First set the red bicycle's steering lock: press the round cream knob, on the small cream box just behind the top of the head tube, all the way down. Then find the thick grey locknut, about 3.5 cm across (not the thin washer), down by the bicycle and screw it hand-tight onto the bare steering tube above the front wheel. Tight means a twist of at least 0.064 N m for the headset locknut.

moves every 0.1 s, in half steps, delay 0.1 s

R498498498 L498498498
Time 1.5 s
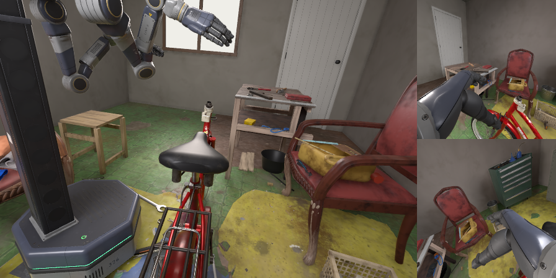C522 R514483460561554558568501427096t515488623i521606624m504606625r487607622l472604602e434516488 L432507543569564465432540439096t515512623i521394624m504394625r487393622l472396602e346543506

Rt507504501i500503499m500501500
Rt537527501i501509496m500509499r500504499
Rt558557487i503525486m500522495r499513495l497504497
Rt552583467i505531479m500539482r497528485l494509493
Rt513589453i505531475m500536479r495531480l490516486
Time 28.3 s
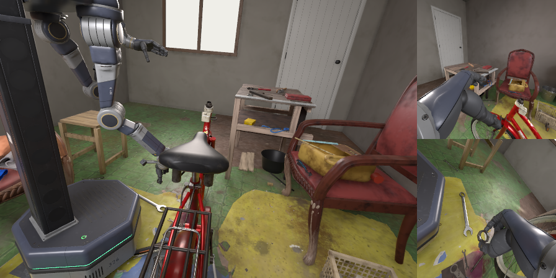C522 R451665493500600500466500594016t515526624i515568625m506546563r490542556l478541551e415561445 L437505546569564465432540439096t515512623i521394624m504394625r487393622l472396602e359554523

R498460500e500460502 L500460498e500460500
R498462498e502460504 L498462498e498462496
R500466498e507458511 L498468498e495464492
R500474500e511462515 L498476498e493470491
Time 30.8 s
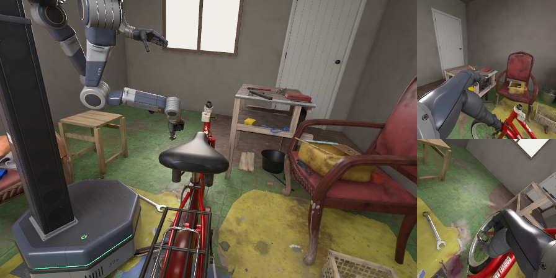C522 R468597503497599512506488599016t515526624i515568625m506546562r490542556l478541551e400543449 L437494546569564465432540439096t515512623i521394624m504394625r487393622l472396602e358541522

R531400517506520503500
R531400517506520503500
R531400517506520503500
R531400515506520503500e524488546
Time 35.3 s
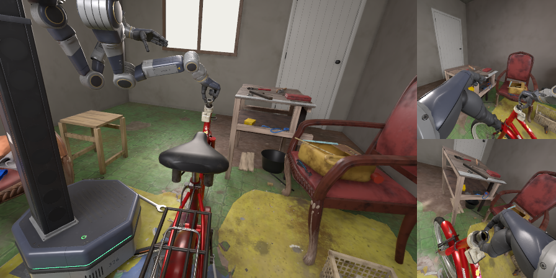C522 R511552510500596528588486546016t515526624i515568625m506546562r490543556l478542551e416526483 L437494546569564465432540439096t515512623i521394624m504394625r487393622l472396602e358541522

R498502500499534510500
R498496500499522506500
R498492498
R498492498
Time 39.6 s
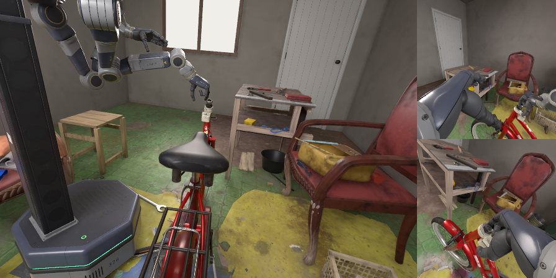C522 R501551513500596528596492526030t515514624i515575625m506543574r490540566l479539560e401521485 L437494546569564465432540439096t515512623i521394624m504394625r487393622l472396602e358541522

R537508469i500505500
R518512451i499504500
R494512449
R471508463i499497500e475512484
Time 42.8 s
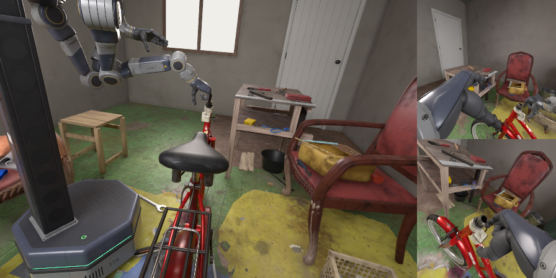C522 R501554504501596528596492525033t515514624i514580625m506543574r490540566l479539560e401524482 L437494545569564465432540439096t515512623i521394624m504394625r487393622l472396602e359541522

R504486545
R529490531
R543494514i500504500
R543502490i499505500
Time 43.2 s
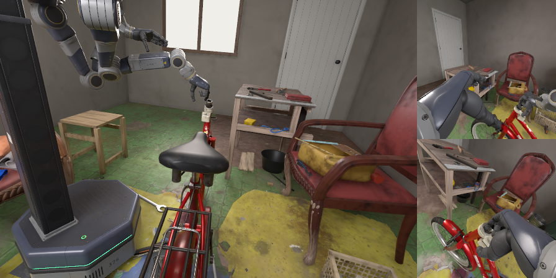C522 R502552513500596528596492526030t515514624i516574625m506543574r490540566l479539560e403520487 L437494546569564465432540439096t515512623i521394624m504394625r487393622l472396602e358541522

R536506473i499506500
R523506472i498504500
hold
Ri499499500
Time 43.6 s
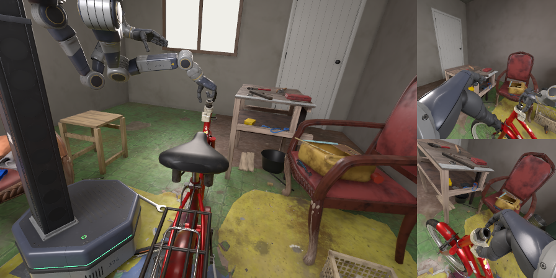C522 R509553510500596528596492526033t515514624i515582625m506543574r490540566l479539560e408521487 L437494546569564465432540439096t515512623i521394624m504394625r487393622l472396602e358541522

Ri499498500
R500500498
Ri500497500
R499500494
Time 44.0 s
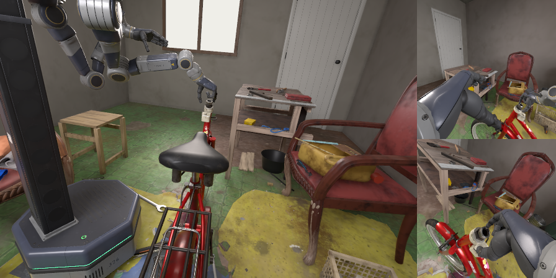C522 R509553510500596528596492526034t515514624i514582625m506543574r490540566l479539560e408521487 L437494546569564465432540439096t515512623i521394624m504394625r487393622l472396602e358541522

R494504479i501497500
R485510465e491510489
R471508467i501495500
R457504482i501494500
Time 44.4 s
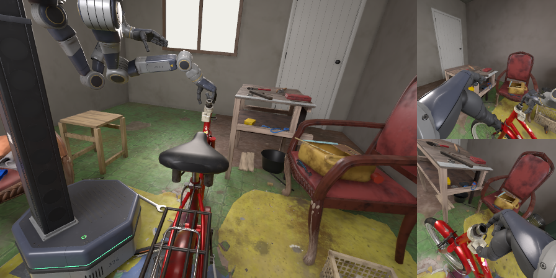C522 R508554506500596528596492526034t515514624i514582625m506543574r490540566l479539560e407523486 L437494546569564465432540439096t515512623i521394624m504394625r487393622l472396602e358541522

R455498506
R462492527i501496500
R482488541
R506486545i500501500
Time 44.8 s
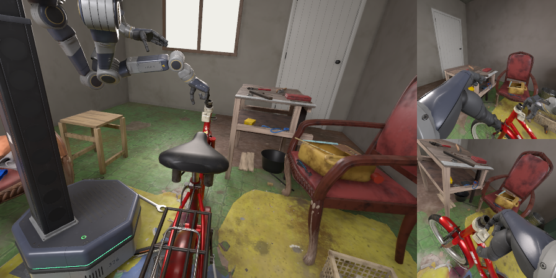C522 R498554507501596528596492526031t515514624i515576625m506543574r490540566l479539560e398522483 L437494546569564465432540439096t515512623i521394624m504394625r487393622l472396602e358541522

R527490530i500503500
R541494514
R543500490i499505500
R537506469i499505500e538502507
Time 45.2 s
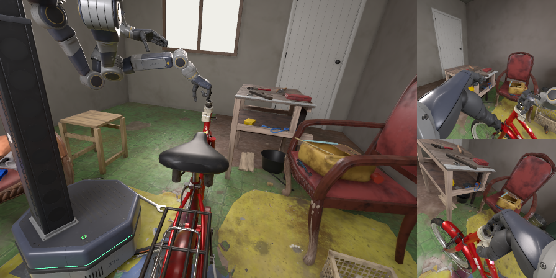C522 R503552514500596528596492526030t515514624i516575625m506543574r490540566l479539560e403520487 L437494546569564465432540439096t515512623i521394624m504394625r487393622l472396602e358541522

R518512453i498503500
R494514449
R471510463i499497500
R457504482i500496500
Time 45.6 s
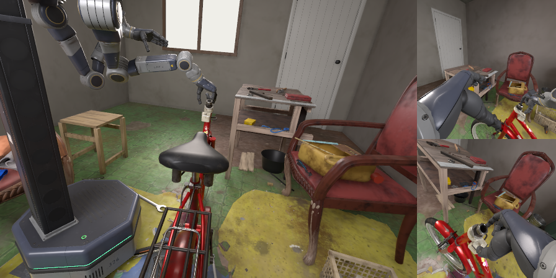C522 R508554506500596528596492526034t515514624i515583625m506543574r490540566l479539560e407522486 L437494546569564465432540439096t515512623i521394624m504394625r487393622l472396602e358541522

R455498506i500495500
R464492527
R482488543i501497500
R504486547e506474525
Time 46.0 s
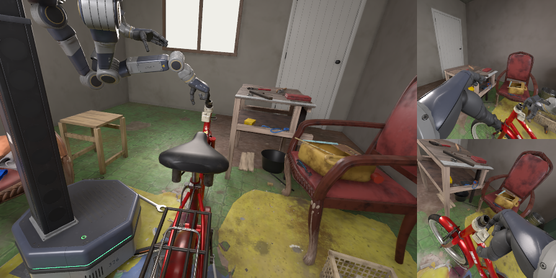C522 R499554506501596528596492525032t515514624i514578625m506543574r490540566l479539560e399523482 L437494545569564465432540439096t515512623i521394624m504394625r487393622l472396602e358541522

R527490532i501501500
R543494514i501503501
R545502488i500505501
R537508469i500505500
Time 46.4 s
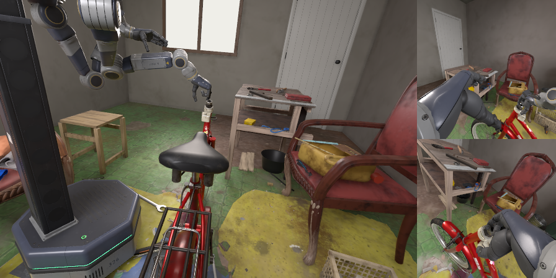C522 R503552514500596528596492526030t515514624i516575625m506543574r490540566l479539560e403519487 L437494546569564465432540439096t515512623i521394624m504394625r487393622l472396602e358541522

R516512453i499503500
R494514449i499499500
R471510463i499497500
R457504482i499495500e461504485
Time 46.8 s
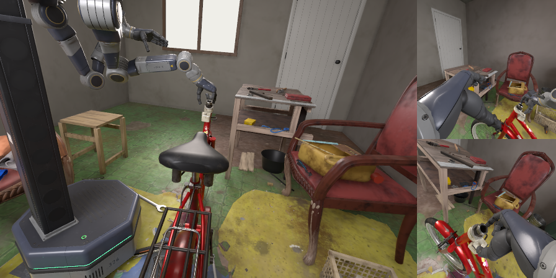C522 R507555505500596528596492526034t515514624i515583626m506543574r490540566l479539560e405523484 L437494545568564465432540439096t515512623i521394624m504394625r487393622l472396602e358541522

R455498506
R462492527i501495499
R482486543i501497499
R506486547
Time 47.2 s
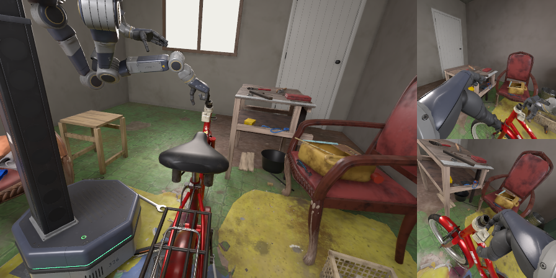C522 R499555506501596528596492525032t515514624i514578625m506543574r490540566l479539560e398522483 L437494545569564465432540439096t515512623i521394624m504394625r487393622l472396602e358541522

R527490532i501502500
R541494514i500503501
R545502488i500505501
R538506473i499505501
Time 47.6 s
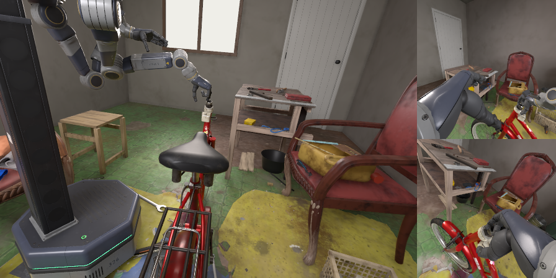C522 R503552514500596527596492526030t515514624i516575625m506543574r490540566l479539560e403519487 L437494546569564465432540439096t515512623i521394624m504394625r487393622l472396602e358541522

R522508474i499503500
R505504486i499500500
Ri499499500
R498498498
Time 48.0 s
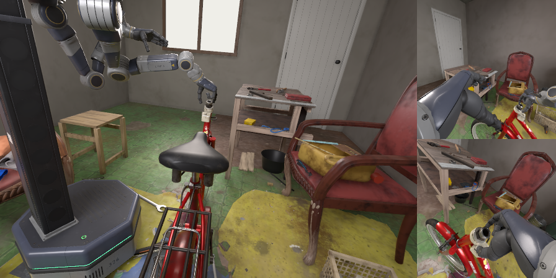C522 R509554510500596528596492526033t515514624i515581626m506543574r490540566l479539560e408520488 L437494545569564465432540439096t515512623i521394624m504394625r487393622l472396602e358541522

hold
Ri500498500
R499500494i500497500
R494504477e496502498
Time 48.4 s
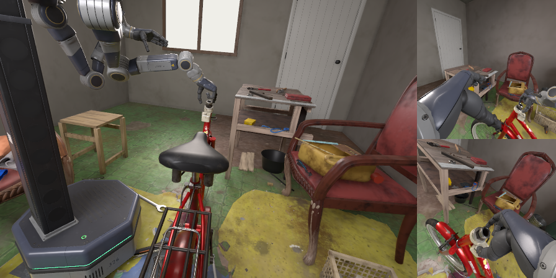C522 R509554510500596528596492526033t515514624i515581626m506543574r490540566l479539560e408521487 L437494546569564465432540439096t515512623i521394624m504394625r487393622l472396602e358541522

R485508463
R471508467i501495499
R457504482i501495499
R455498506i501495499
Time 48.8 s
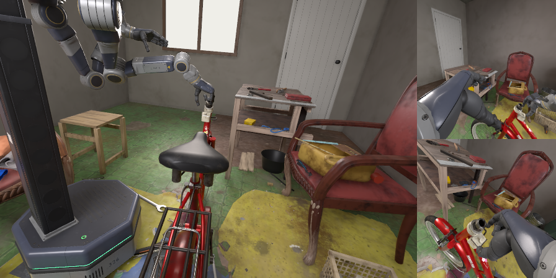C522 R503555504501596528596492526032t515514624i515579625m506543574r490540566l479539560e403523484 L437494545569564465432540439096t515512623i521394624m504394625r487393622l472396602e358541522

R462492527
R482488541
R506486545i501502501
R529490531i500503501
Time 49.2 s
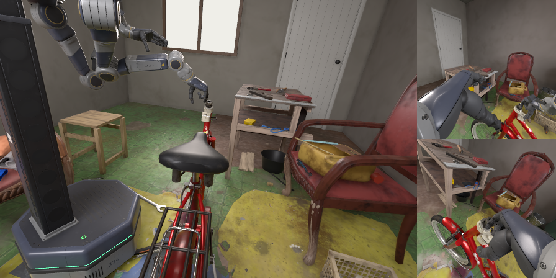C522 R499554510500596528596492526031t515514624i515576624m506543574r490540566l479539560e398521484 L437494546569564465432540439096t515512623i521394624m504394625r487393622l472396602e358541522

R543492518e542484528
R539494511i499504500
R534496507i499505500
R531502489
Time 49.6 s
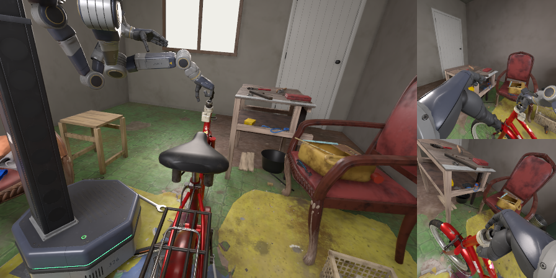C522 R507552515500596527596492526032t515514624i515579625m506543574r490540566l479539560e406517489 L437494546569564465432540439096t515512623i521394624m504394625r487393622l472396602e358541522

R529508470i499500500
R516508475i500499500
hold
R498498498
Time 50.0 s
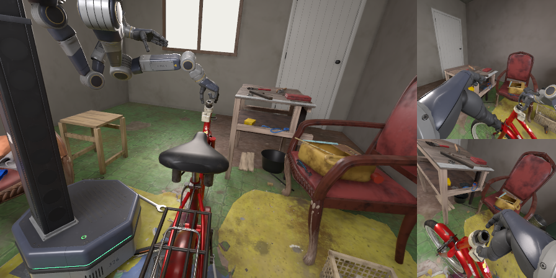C522 R511554511500596528596492526032t515514624i515579625m506543574r490540566l479539560e410519489 L437494546569564465432540439096t515512623i521394624m504394625r487393622l472396602e358541522

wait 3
Rt500505500i500495500
hold
Ri500495500
Rt500504500i500495500
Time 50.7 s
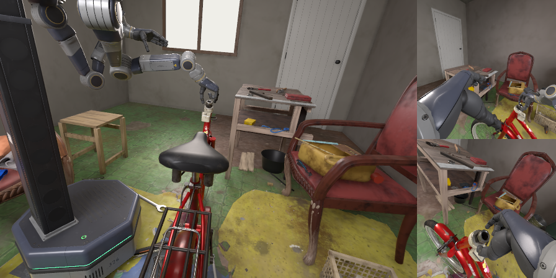C522 R511554511500596528596492526027t515518624i515575625m506543574r490540566l479539560e410519489 L437494546569564465432540439096t515512623i521394624m504394625r487393622l472396602e358541522

Rt500504500i500495500
Ri500495500
Rt500504500i500495500
Rt500504500i500495500
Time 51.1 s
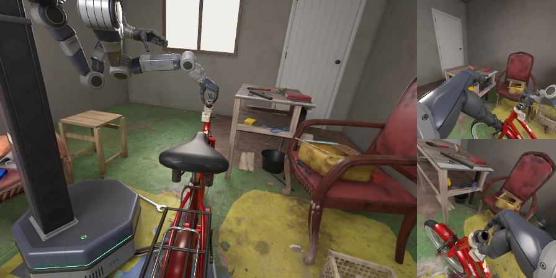C522 R511554511500596528596492526020t516522624i515571625m506543574r490540566l479539560e410519489 L437494546569564465432540439096t515512623i521394624m504394625r487393622l472396602e358541522

Rt500504500i499500500
Rt500504500i500501500
Rt499501500
Rt500505499i501490498l500500499
Rt501512497i502484496m500500497r500500497l500500498
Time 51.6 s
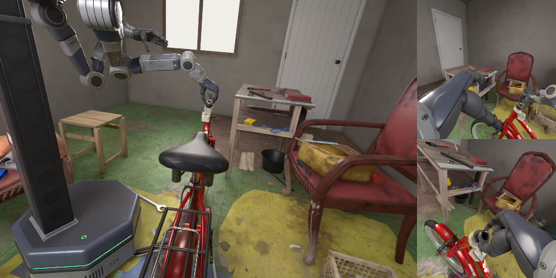C522 R511554511500596528596492526016t515526624i515570626m506543574r490540566l479539559e410519489 L437494546569564465432540439096t515512623i521394624m504394625r487393622l472396602e358541522

Rt501517495i502480494l501500497
Ri502482495m500500497r500500497
Rm500500497r500500497l501501497
Rm500500497
Ri503482495m500500497r500500497l500500498
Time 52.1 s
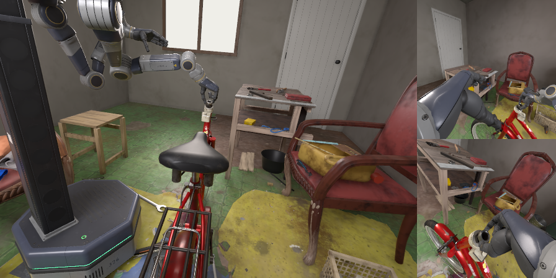C522 R511554511500596528596492526014t515527624i515568625m506544570r490540562l479539556e410519489 L437494546569564465432540439096t515512623i521394624m504394625r487393622l472396602e358541522

Rm500500497r500501497l500500498
hold
Rt502516496m500500497r500501497l500501498
hold
hold
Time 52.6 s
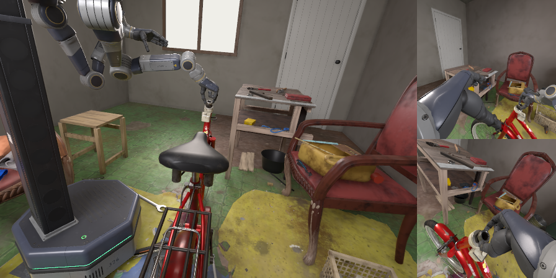C522 R511554511500596528596492526014t515527624i515568625m506544565r490541557l479540552e410519489 L437494546569564465432540439096t515512623i521394624m504394625r487393622l472396602e358541522

Rm500501498r500501499l500501499
hold
hold
Rm500501499r499501499l500501499
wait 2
Rt501509498i501491498m500499502r500499501l500499501
Rt500496500i500504500m500499503r501499503l501499502
Rt498495500i502505500m500499503l501499503
Rt492497500i508503500m500500503r500500503
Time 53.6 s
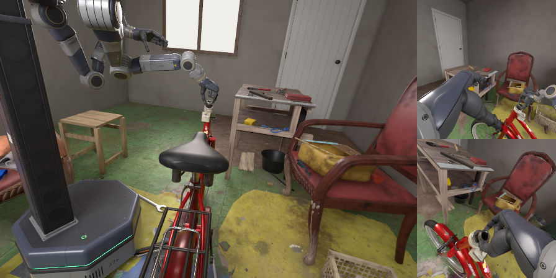C522 R511554511500596528596492526017t515525624i515570625m506544565r490541558l478541552e410519489 L437494546569564465432540439096t515512623i521394624m504394625r487393622l472396602e358541522

Rt486502500i514497500l500500502
Rt483508500i516492500m500500502r500500502
Rt488510500i511491500l500500501
Rt499512500i502489499m500500501
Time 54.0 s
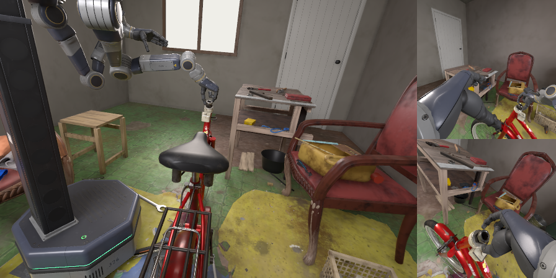C522 R511554511500596528596492526017t502525624i529569626m506544567r490542560l478541554e410519489 L437494546569564465432540439096t515512623i521394624m504394625r487393622l472396602e358541522

Rt509515499i493485497m500500501r500499501l501499501
Rt514517498i490483495
Rt516511499i492487496m500500501
Ri493488495r500500501l500500501
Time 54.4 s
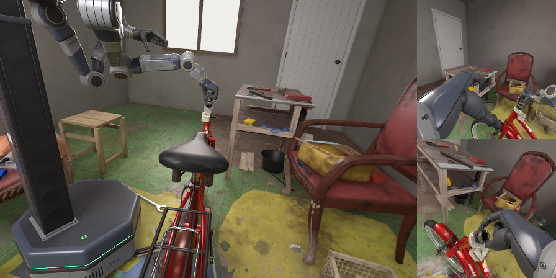C522 R511554511500596528596492526003t499534624i531561625m506544568r490541562l479540556e410519489 L437494546569564465432540439096t515512623i521394624m504394625r487393622l472396602e358541522

Rt516511498i492488495m500500501
Rt516512496i491487494
Rt517514495i491487494
Rt517515495i492486494
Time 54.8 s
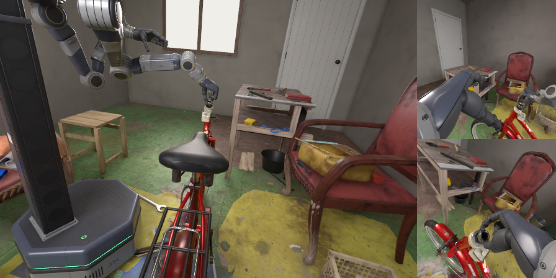C522 R511554511500596528596492526008t502531625i527563626m506544569r490541562l478540556e410519489 L437494546569564465432540439096t515512623i521394624m504394625r487393622l472396602e358541522

Rt517517494i493485494
Rt516518494i494484494
hold
R500498496t509498500i496502500
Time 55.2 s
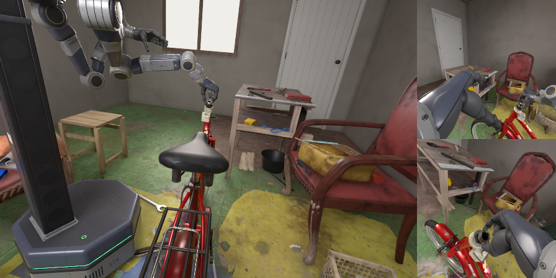C522 R511554511500596528596492526013t509528624i517568625m506544569r490541562l478540556e410519489 L437494546569564465432540439096t515512623i521394624m504394625r487393622l472396602e358541522

Rt508496500i498505500
Rt505495500
Rt497497500i504503500
Rt488501500i512499500
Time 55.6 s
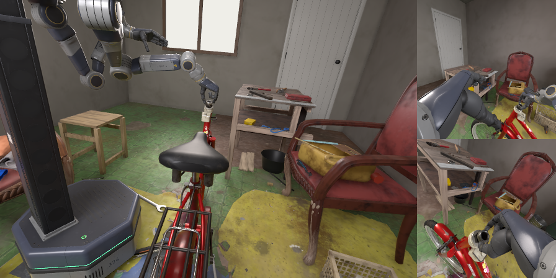C522 R511554511500596528596492526020t517523624i515572625m506544569r490541562l478540556e410519489 L437494546569564465432540439096t515512623i521394624m504394625r487393622l472396602e358541522

Rt482506500i517494500
Rt483509500i515492500
Rt493511500i507490499
Rt505515499i497487498
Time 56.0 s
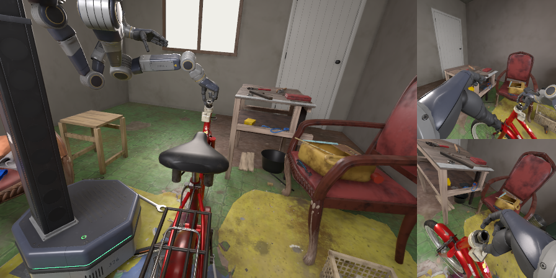C522 R511554511500596528596492526014t499526625i531568626m506544569r490541562l478540556e410519489 L437494546569564465432540439096t515512623i521394624m504394625r487393622l472396602e358541522

Rt513518498i491483495
Rt516511499
Ri492488496
Rt516511498i492488495
